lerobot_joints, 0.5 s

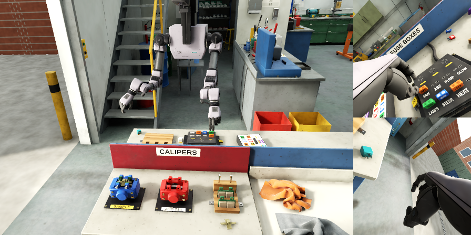R joints 8 8 97 -19 -75 19, 498 -399 98, -10 -24 -97, 92 -39 0, 24, tips 15 20 108, 23 73 110, 5 44 74, -11 40 66, -27 38 59. L joints 30 -3 70 -8 -57 7, 671 258 108, 11 2 -99, -99 -8 -11, 18, tips 14 -31 124, 22 -64 126, 5 -63 125, -12 -41 60, -27 -39 55. Torso joints 604. Base. Camera 2069 362 884, -87 -21 -45, -21 98 -3
{"right_j1.pos": 7.5, "right_j2.pos": 7.8, "right_j3.pos": 97.3, "right_j4.pos": -18.7, "right_j5.pos": -75.2, "right_j6.pos": 18.7, "right_grip.pos": 25, "right_thumb_x.pos": 15.4, "right_thumb_y.pos": 19.7, "right_thumb_z.pos": 108.4, "right_index_x.pos": 23.3, "right_index_y.pos": 73.1, "right_index_z.pos": 109.6, "right_middle_x.pos": 5.0, "right_middle_y.pos": 43.6, "right_middle_z.pos": 74.1, "right_ring_x.pos": -11.3, "right_ring_y.pos": 40.0, "right_ring_z.pos": 65.8, "right_little_x.pos": -27.1, "right_little_y.pos": 37.7, "right_little_z.pos": 59.1, "left_j1.pos": 29.5, "left_j2.pos": -3.1, "left_j3.pos": 70.2, "left_j4.pos": -8.2, "left_j5.pos": -56.9, "left_j6.pos": 6.7, "left_grip.pos": 19, "left_thumb_x.pos": 14.2, "left_thumb_y.pos": -30.7, "left_thumb_z.pos": 124.2, "left_index_x.pos": 21.9, "left_index_y.pos": -63.8, "left_index_z.pos": 125.7, "left_middle_x.pos": 5.0, "left_middle_y.pos": -63.2, "left_middle_z.pos": 125.0, "left_ring_x.pos": -11.5, "left_ring_y.pos": -41.0, "left_ring_z.pos": 59.9, "left_little_x.pos": -27.4, "left_little_y.pos": -38.9, "left_little_z.pos": 54.7, "t1.pos": 604.2, "forward.pos": 0.0, "left.pos": 0.0, "turn_left.pos": 0.0}

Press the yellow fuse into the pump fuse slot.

{"right_j1.pos": 7.5, "right_j2.pos": 7.8, "right_j3.pos": 97.3, "right_j4.pos": -18.7, "right_j5.pos": -75.1, "right_j6.pos": 18.7, "right_grip.pos": 25, "right_thumb_x.pos": 15.5, "right_thumb_y.pos": 20.3, "right_thumb_z.pos": 108.3, "right_index_x.pos": 23.7, "right_index_y.pos": 73.1, "right_index_z.pos": 109.5, "right_middle_x.pos": 5.0, "right_middle_y.pos": 43.7, "right_middle_z.pos": 74.2, "right_ring_x.pos": -11.4, "right_ring_y.pos": 39.9, "right_ring_z.pos": 65.8, "right_little_x.pos": -27.4, "right_little_y.pos": 37.8, "right_little_z.pos": 58.9, "left_j1.pos": 29.7, "left_j2.pos": -3.1, "left_j3.pos": 70.8, "left_j4.pos": -8.2, "left_j5.pos": -57.8, "left_j6.pos": 6.6, "left_grip.pos": 22, "left_thumb_x.pos": 15.2, "left_thumb_y.pos": -29.3, "left_thumb_z.pos": 124.4, "left_index_x.pos": 22.3, "left_index_y.pos": -64.6, "left_index_z.pos": 125.7, "left_middle_x.pos": 5.0, "left_middle_y.pos": -63.8, "left_middle_z.pos": 125.0, "left_ring_x.pos": -11.4, "left_ring_y.pos": -39.9, "left_ring_z.pos": 65.9, "left_little_x.pos": -27.1, "left_little_y.pos": -37.6, "left_little_z.pos": 59.2, "t1.pos": 604.2, "forward.pos": -0.1, "left.pos": 0.1, "turn_left.pos": 0.0}
